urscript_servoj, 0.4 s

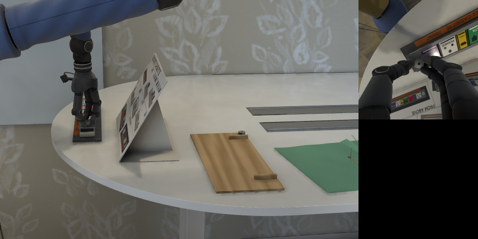R joints 107 16 -104 132 -72 3 162, 495 46 1124, 4 4 -100, 73 68 5, 13, tips 0 -20 176, 15 16 178, -15 16 177. Torso joints 854. Base. Camera 26 -1664 1728, 41 85 -32, 90 -43 2
servoj([1.8620, 0.2778, -1.8163, 2.3120, -1.2495, 0.0457, 2.8335])
rq_move(233)
set_thumb([0.000, -0.020, 0.176])
set_index([0.015, 0.016, 0.178])
set_middle([-0.015, 0.016, 0.177])
set_torso([0.854])
set_base([0.000, 0.000, 0.0000])

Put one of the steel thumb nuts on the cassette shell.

servoj([1.8735, 0.2853, -1.8224, 2.3101, -1.2286, 0.0604, 2.5810])
rq_move(223)
set_thumb([0.000, -0.023, 0.177])
set_index([0.015, 0.019, 0.178])
set_middle([-0.015, 0.019, 0.177])
set_base([0.000, 0.000, -0.0001])
